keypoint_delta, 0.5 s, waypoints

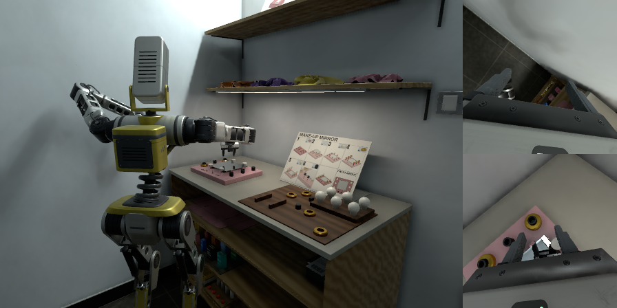R -22 398 1729, -9 77 63, 99 0 14, 58. L -566 325 1504, -30 94 16, 47 0 88, 110. Base. Camera 493, 0 22 97, 100 1 0

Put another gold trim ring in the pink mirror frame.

R595477352502529455510530456
